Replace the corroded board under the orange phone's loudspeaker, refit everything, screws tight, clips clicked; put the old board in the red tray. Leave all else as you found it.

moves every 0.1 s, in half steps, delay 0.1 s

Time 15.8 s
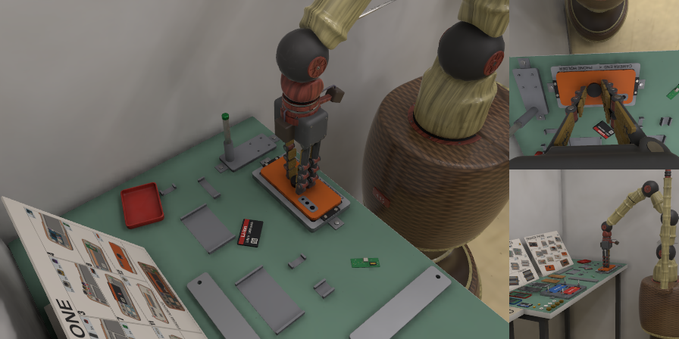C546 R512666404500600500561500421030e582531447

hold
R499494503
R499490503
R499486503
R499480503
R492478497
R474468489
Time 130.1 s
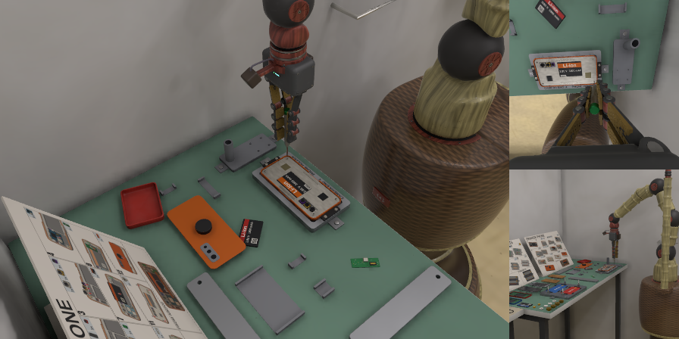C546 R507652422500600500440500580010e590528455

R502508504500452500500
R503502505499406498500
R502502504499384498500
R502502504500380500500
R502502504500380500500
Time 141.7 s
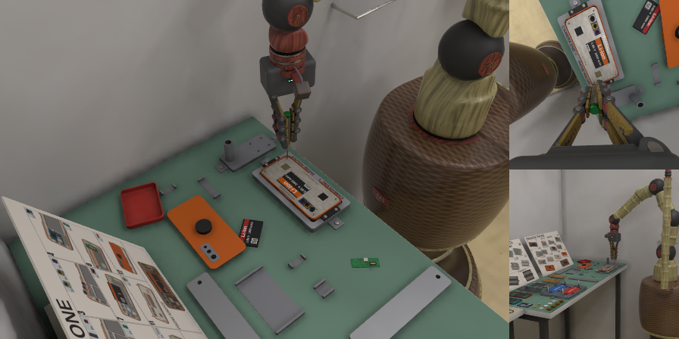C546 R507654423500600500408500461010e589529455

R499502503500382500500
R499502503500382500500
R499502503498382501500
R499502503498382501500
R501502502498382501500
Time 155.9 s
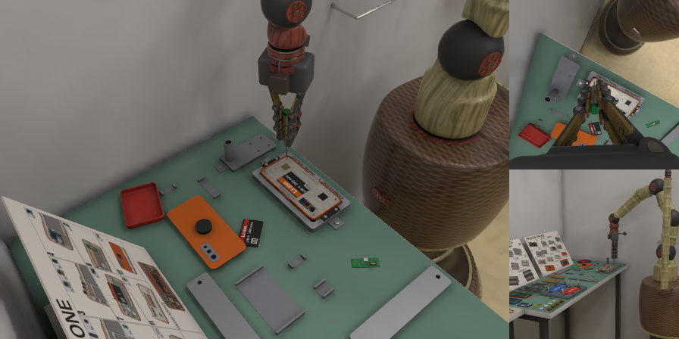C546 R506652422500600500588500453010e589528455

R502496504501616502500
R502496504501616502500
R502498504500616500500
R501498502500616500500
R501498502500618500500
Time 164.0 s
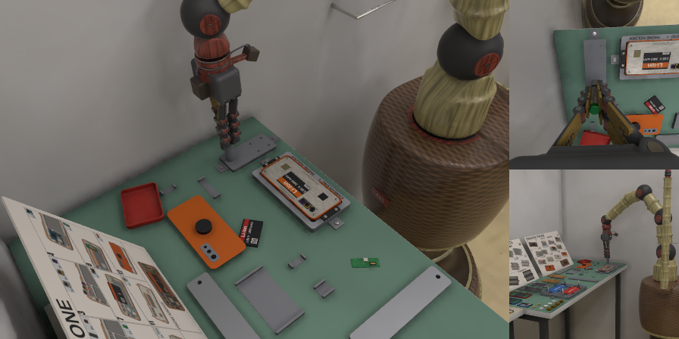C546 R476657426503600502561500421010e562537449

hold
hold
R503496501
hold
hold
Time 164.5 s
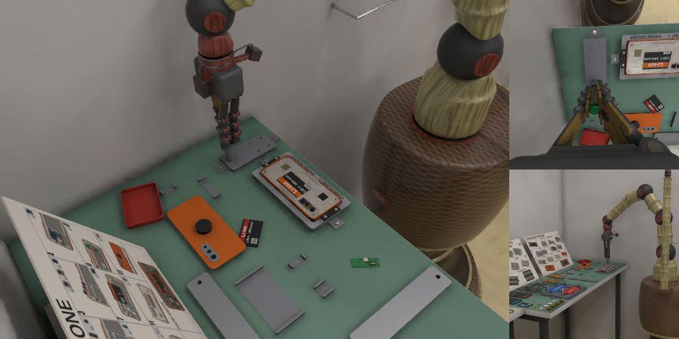C546 R476657427501600500561500421010e563536450

hold
R501498502500500500534
hold
hold
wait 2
R502498499
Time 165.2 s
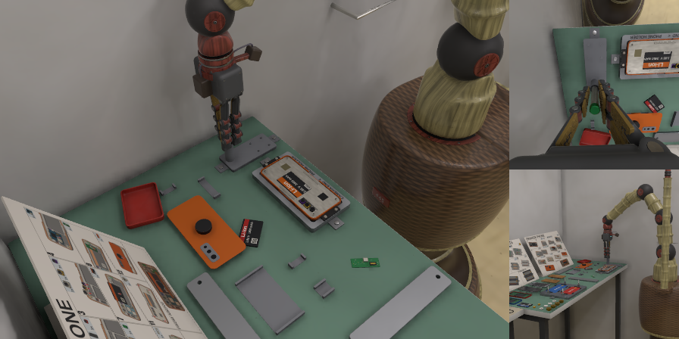C546 R476657427501600500561500421024e563536450

hold
hold
hold
hold
R524498515503522494533
R547502525505544488500
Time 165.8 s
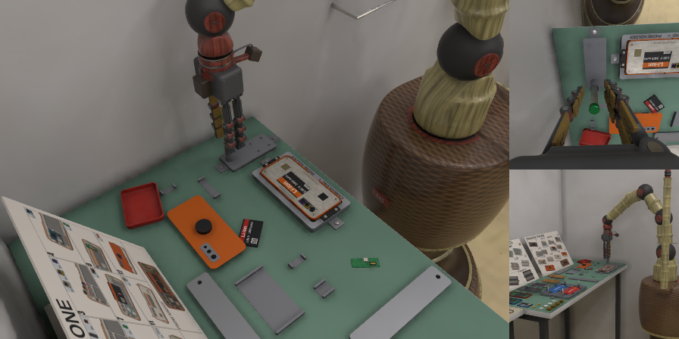C546 R476657426501600500561500421044e563536450

R564502523507558483500
R574502511505564479500
R574502490501566477500
R570506470499566476500
R559506453496566475500
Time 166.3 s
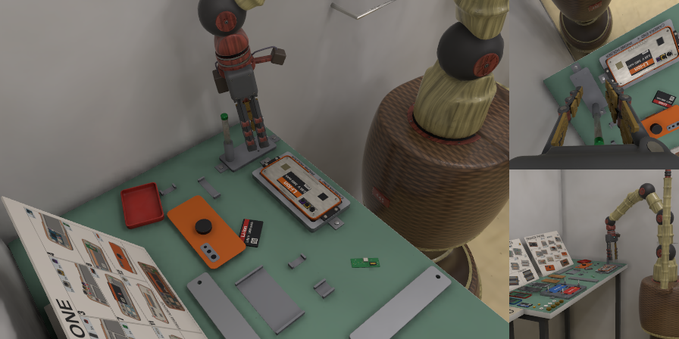C546 R492659429517599499513497401053e566535452

R552508443494566476500
R546508437491566478500
R545508436487566480500
R544506438483564482500
R542506442483562484500
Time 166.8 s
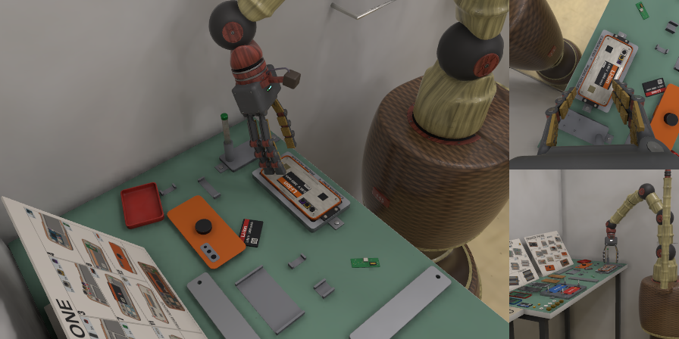C546 R505662415530593478453494412077e566535451

R535506450485552488500
R527504461489540492500
R514500479493522495500
hold
hold
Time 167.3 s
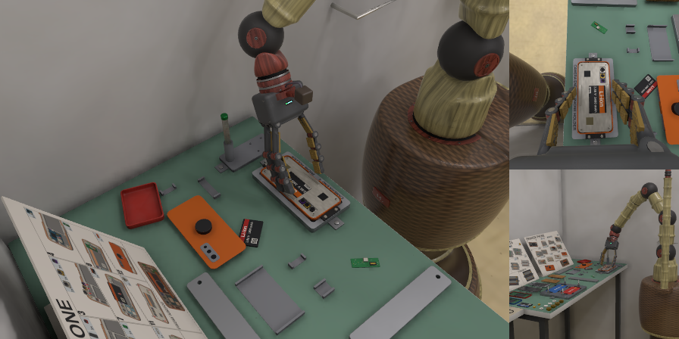C546 R513664403525587457421493440077e571534453

hold
hold
R504504500498500501500
R504512498
R502516499498500501500
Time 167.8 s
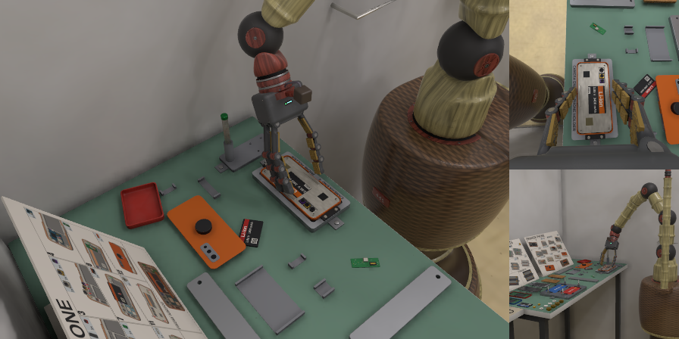C546 R513664403525586456421492440077e571534453

R501512502
R501506502
hold
hold
R501498502501500502494
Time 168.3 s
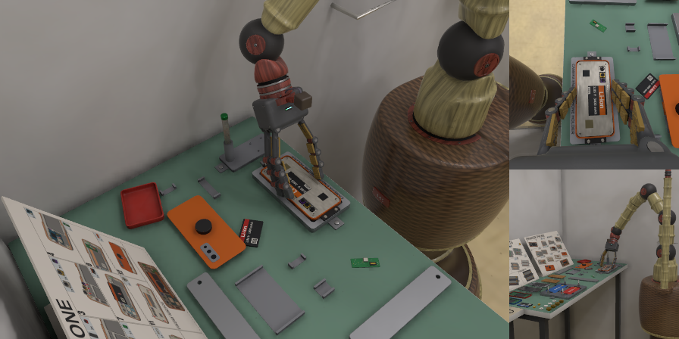C546 R513667403525586455421492440077e569535452

hold
hold
hold
hold
hold
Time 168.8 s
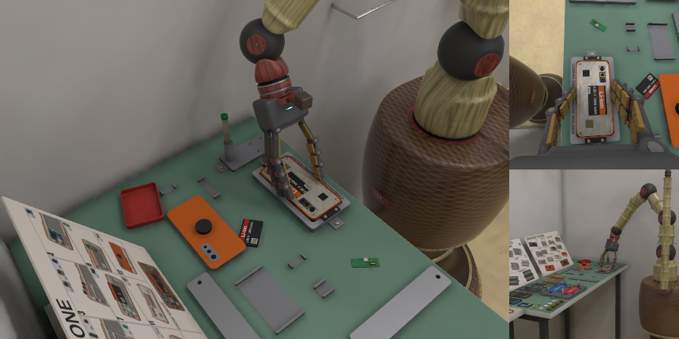C546 R513667403525586456421492440076e569535452

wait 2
R503498501
R503494501
R503488501
R503480501500500500507
R503476501498500501500
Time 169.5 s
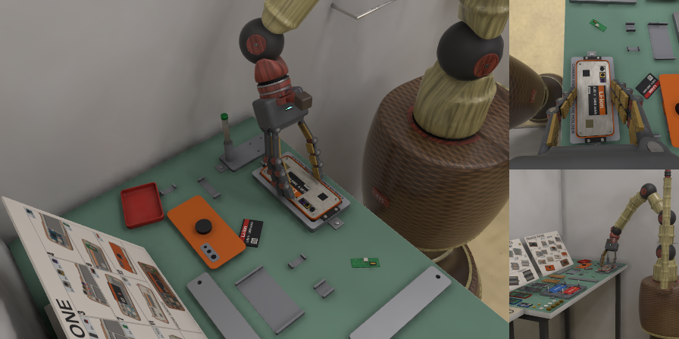C546 R513666403525586456421493440074e570535452

hold
hold
R498500501
R501496502
hold
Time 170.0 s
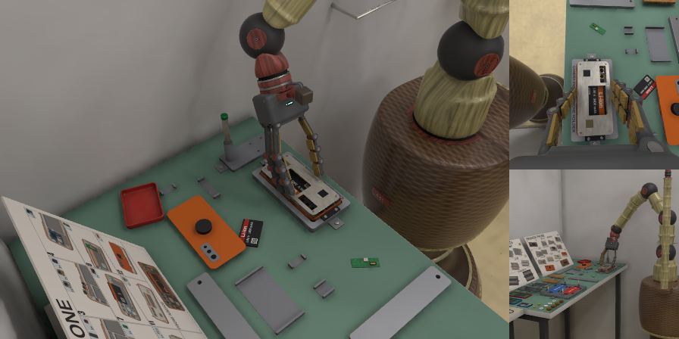C546 R513664403525586455421492440074e571534453

R503496501
hold
hold
R499498503
R499500503
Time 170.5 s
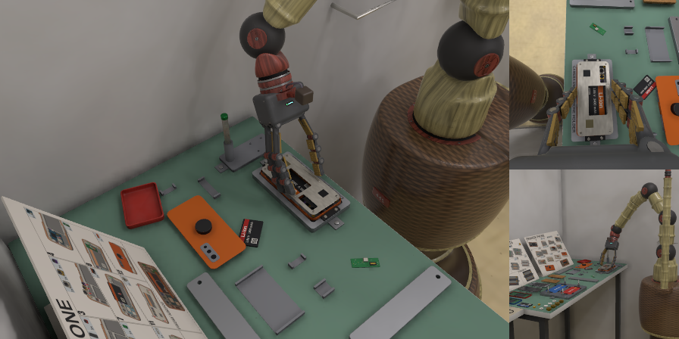C546 R513664403525586455421491440074e571534453

hold
hold
hold
R495490478
R488484452
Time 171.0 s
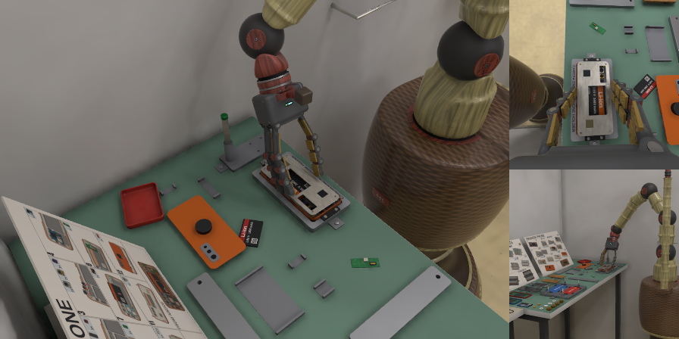C546 R513664402525586455421491440074e571534453

R480486427
R476490411
R475494400
R475496398
R474496396
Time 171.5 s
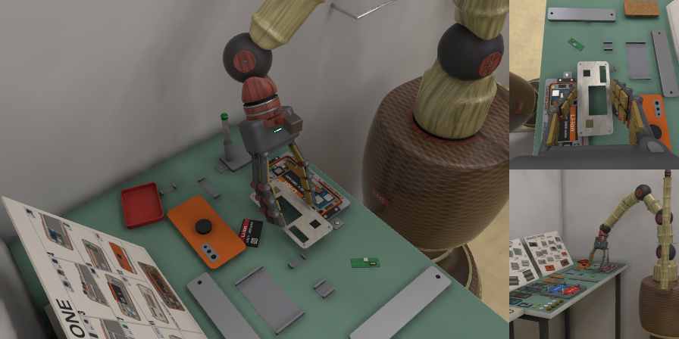C546 R507662380525586456421492439074e565537444

R472496395
R473498397
R473502401
R478510415
R482520431
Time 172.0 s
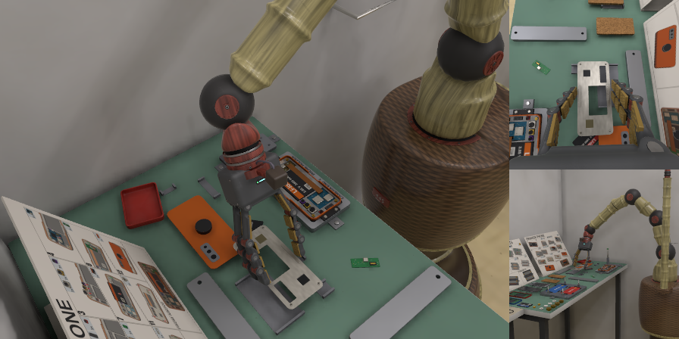C546 R499663352525586456421492439074e556544431

R488526456
R494528480
R498516496
hold
hold
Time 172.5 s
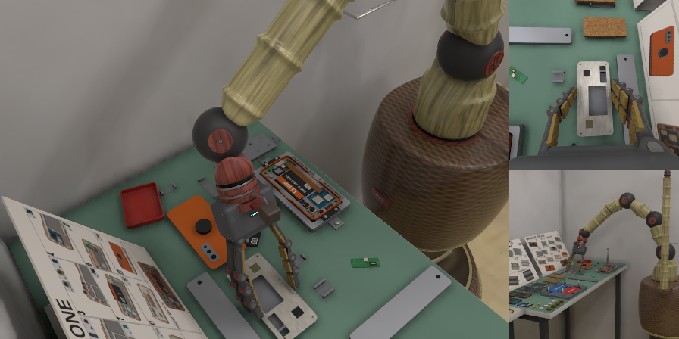C546 R497669343525586455421491440074e551550423

hold
hold
R500500504
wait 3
R499500503500500500510
R499500503500500500506
hold
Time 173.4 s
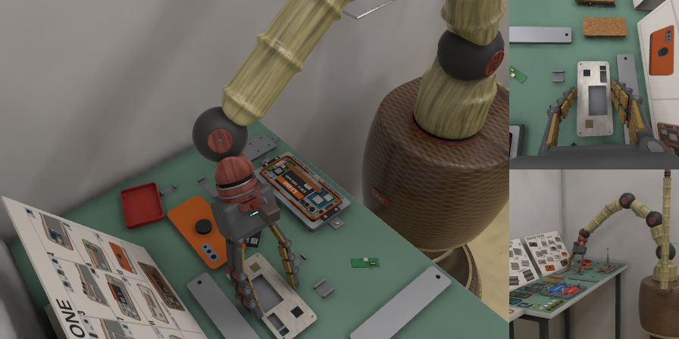C546 R497670343525586455421491440074e551550423

R502498504
hold
hold
hold
hold
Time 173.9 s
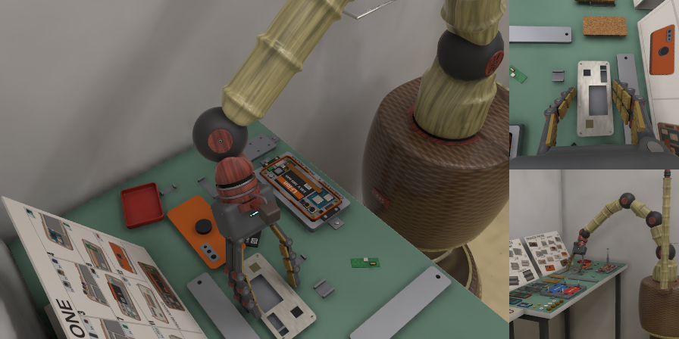C546 R497670344525586455421491440080e551550424

R503474510507488505522
R505452522513476511500
R510448545517464518500
R518464568520454521500
R520478577520450526500
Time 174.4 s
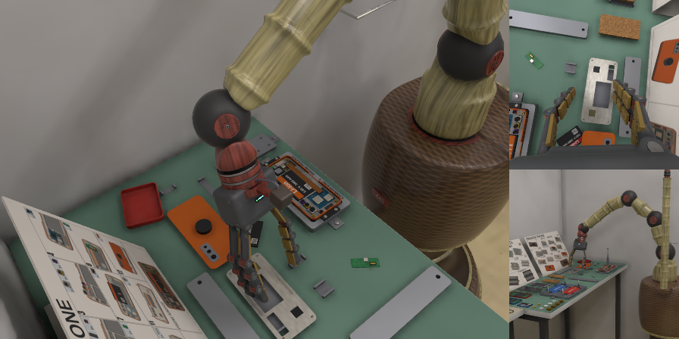C546 R498662350523592468435491425082e555546425

R520486580519450528500
R521492582519450531500
R521494584515448533500
R524496584511448533500
R524494584508450532500
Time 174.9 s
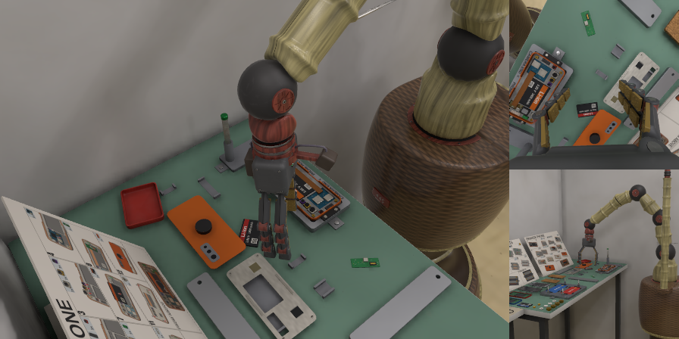C546 R504661371506599490479491403102e568537432

R523496587504450534500
R523498587503450535500
R524500589498450535500
R522502585494450532500
R521506579493454529500
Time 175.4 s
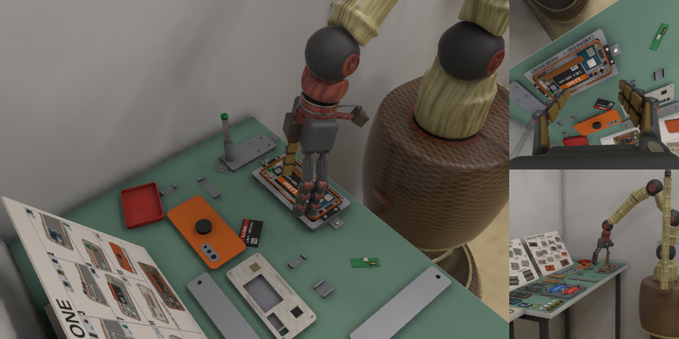C546 R510661393479597487527493404102e589530449

R518510569492460524500
R512516553492470520500
R508520537494476514500
R504514520498486510500
hold
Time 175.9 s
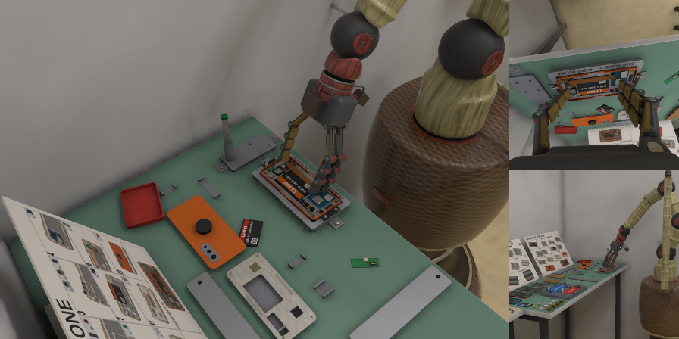C546 R514665407467590472556494417102e604531460

hold
hold
hold
hold
hold
R502504504
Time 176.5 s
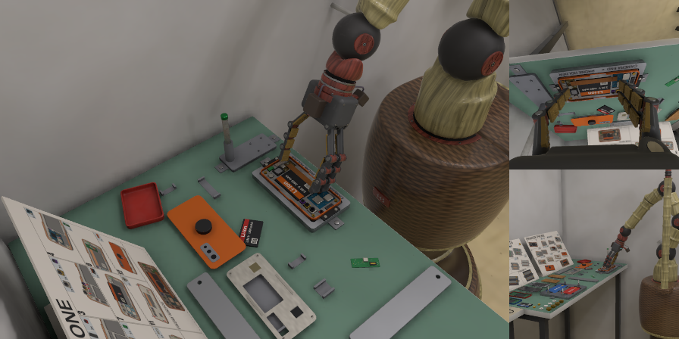C546 R514665408466590472556495417102e604531461

R502512504
R501516502
R501512502
R501504502
hold
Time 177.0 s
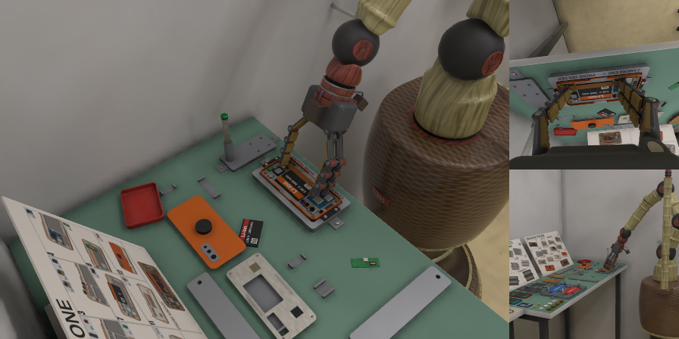C546 R514668408466590472556496417102e603532460

hold
R501502502499500498489
hold
hold
hold
hold
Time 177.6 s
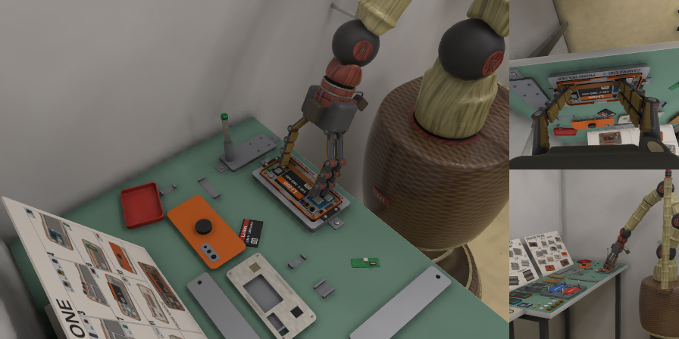C546 R514668408466590472556496417102e602532459

hold
hold
R499502503498500501491
hold
R499500503497500499500
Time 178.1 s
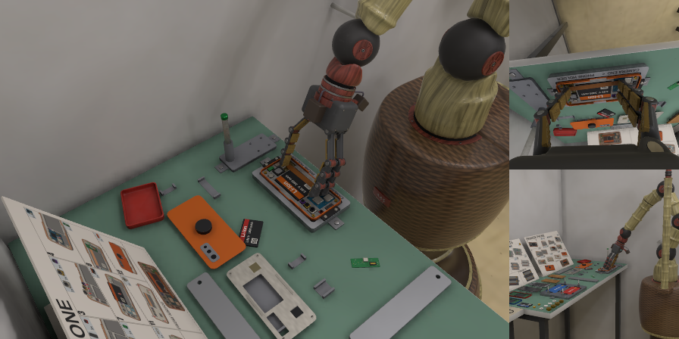C546 R514668408466590472556495417098e603532460

R499498503495500496500
R499498503494498497500
R499498503495500498500
R499498503497502499500
R499494503
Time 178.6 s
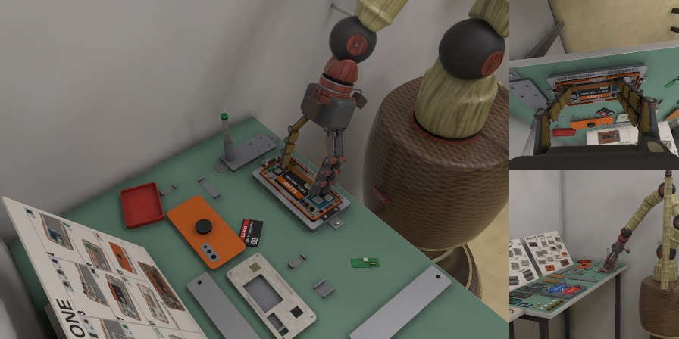C546 R514668408468589469557492418098e604534460

R499490503500500500500
R492482497503500501500
R480476492504500500500
R461476482504500498500
R440482473504500495500
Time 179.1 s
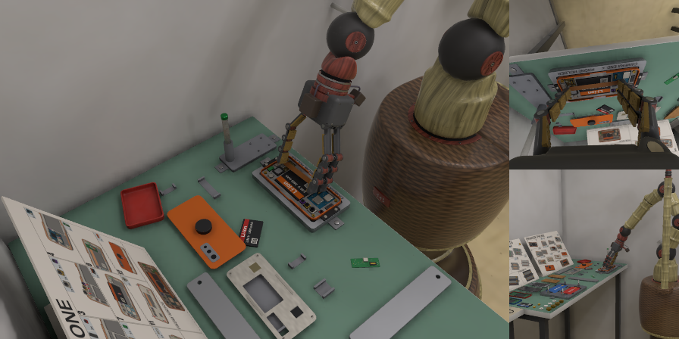C546 R512665407468590470557493418098e603532460

R428488466504500495500
R420494463504500495500
R418496469504500495500
R417496476504500498500
R417496489504500498500
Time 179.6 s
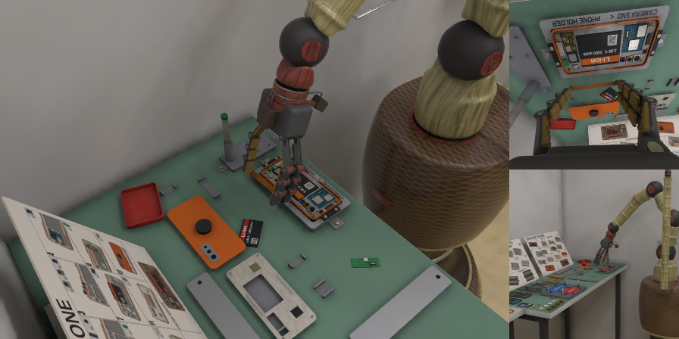C546 R492663398474593475556494418098e584533451

R417494505504500498500
R418498525504500495500
R423502543504500495500
R436512545505502497500
R453526539504502498500
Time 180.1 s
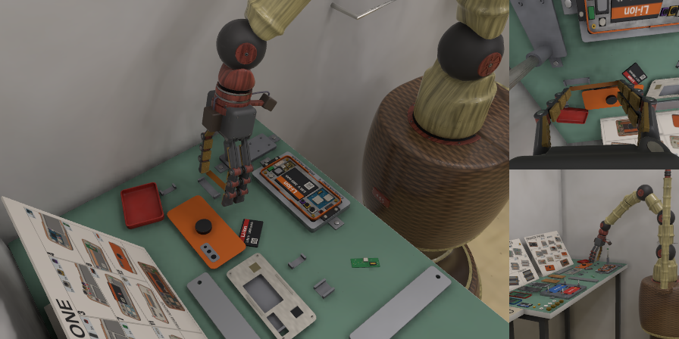C546 R470663401478595478557494418098e566538446

R472534524504500500500
R488530511503500501500
R499514503
hold
R503496501500500500460
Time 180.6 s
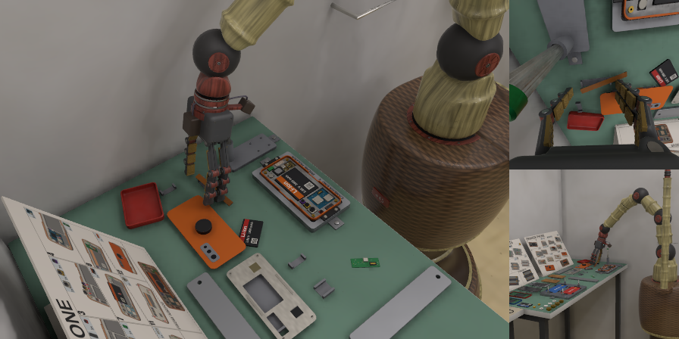C546 R462670406480596481556496417090e558542446

R507476496502512495460
R514454493503528489460
R536450483505544484500
R559464475504558478460
R572480469502566474460
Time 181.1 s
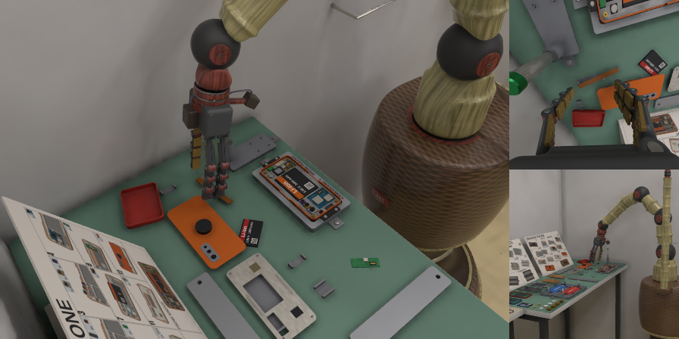C546 R466664405483598486539494408082e561539445

R577492471499568473460
R579496483495568473460
R580496498491568475467
R577496522487568475500
R572498541485568476500
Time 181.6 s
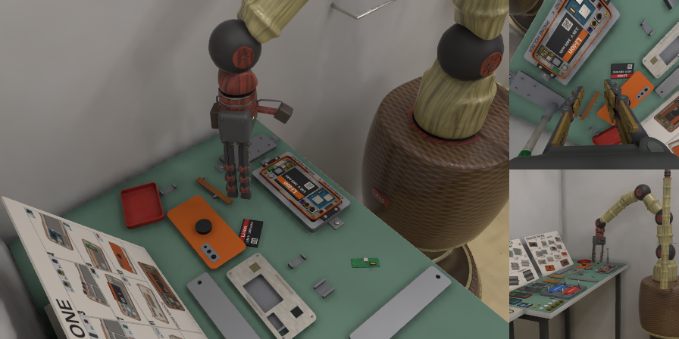C546 R486661399499599489476489404038e567536444

R561500556482568478500
R554502560481564481500
R542508550484552486500
R529512534489536492500
R517510518495520496500
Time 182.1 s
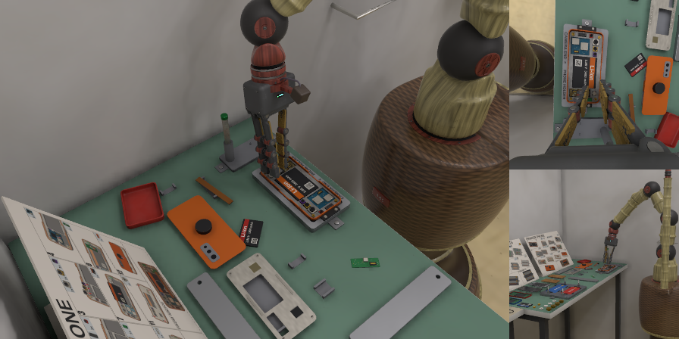C546 R502662411505596472425485436023e578532454

R506502506498508496500
hold
hold
hold
hold
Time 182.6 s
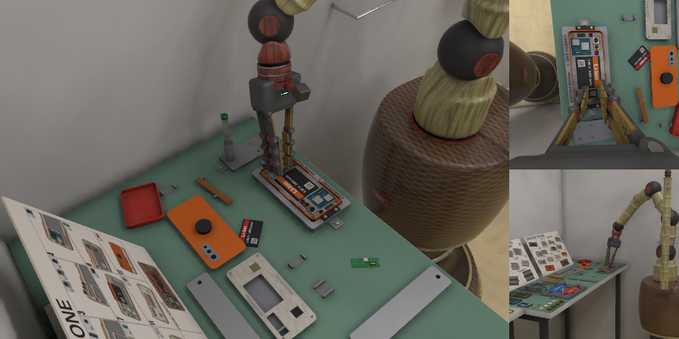C546 R503664413505595469419485443023e579532455

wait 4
R503496501
hold
hold
hold
R503506501501500502500
R503512501
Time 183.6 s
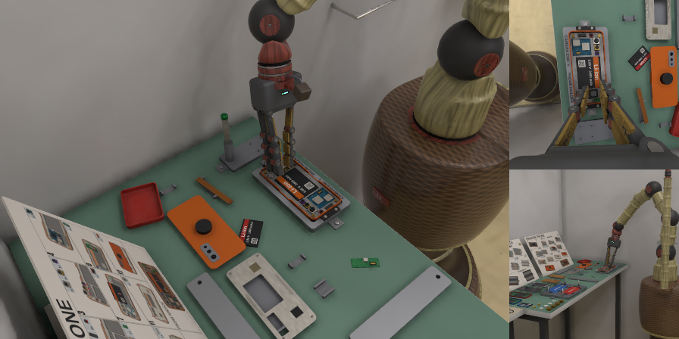C546 R504664413504595469419485443023e579532455

R503514501
R501512502
hold
hold
R503502501500500500493
hold
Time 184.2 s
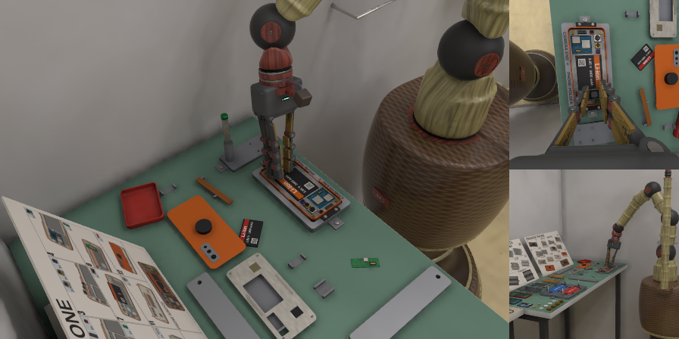C546 R504667413504595469419485443023e578533454

hold
hold
hold
hold
R501500502
R501498502
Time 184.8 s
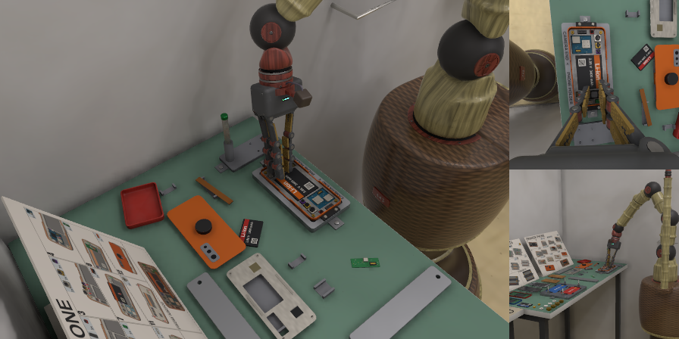C546 R504667413504595469419485443019e577533454

hold
R501496502
R501494502
hold
R501492502
hold
R501490502
hold
